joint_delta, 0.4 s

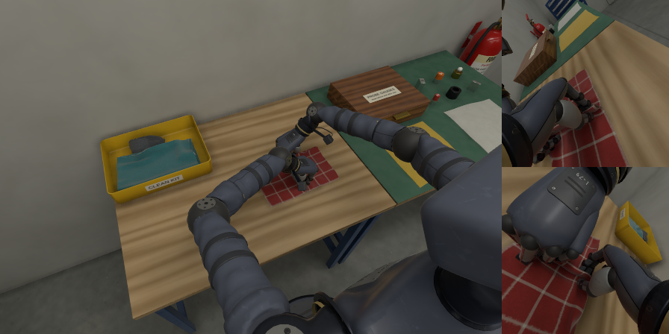R joints 66 19 -79 42 111 -65 -83, 622 -111 15, 0 1 -100, -4 100 1, 14, tips 15 32 124, 23 61 125, 6 61 125, -10 40 66, -21 39 59. L joints 69 7 -97 68 96 -39 -37, 511 -124 16, 1 -3 -100, -4 100 -3, 0, tips 14 -31 125, 23 -46 124, 7 -46 125, -10 -43 56, -22 -42 51. Torso joints 740. Base. Camera 79 267 875, 54 -23 -81, -41 -91 -1

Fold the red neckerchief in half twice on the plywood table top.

R496484502474501498489486t500500500i500493500m500492500r500500500l500500500 L490496503486508499483499t503481494i498505498m499507497r500500500l501501501 T499 B500500500
